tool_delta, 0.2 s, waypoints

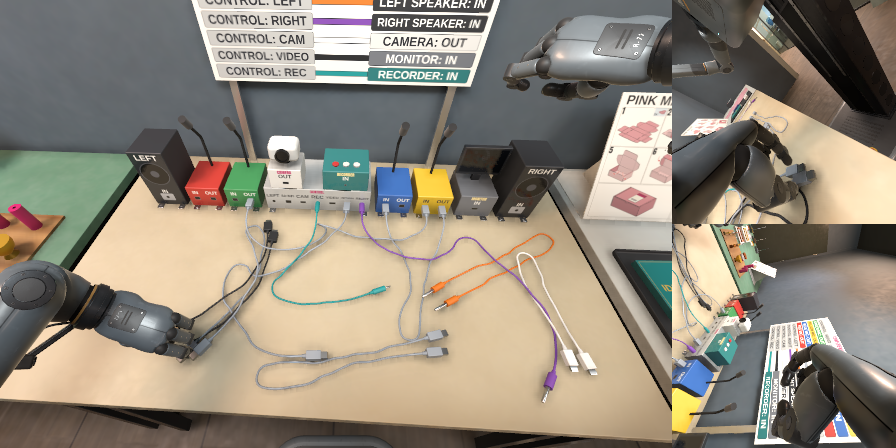R 279 205 425, 4 68 73, -92 -26 30, 8, tips 17 29 107, 25 64 108, 6 44 75, -13 41 66. L -280 548 185, 13 97 19, -96 8 28, 11, tips 16 -27 124, 25 -65 125, 6 -43 75, -13 -40 67. Base. Head 0 50. Camera 599, 0 77 64, 100 0 0

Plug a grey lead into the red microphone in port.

R500500500500500500501t500500500i500500501m500500500r500500499 L494488508500500502493t501495500i500504500m500500500r500500499 B500500500
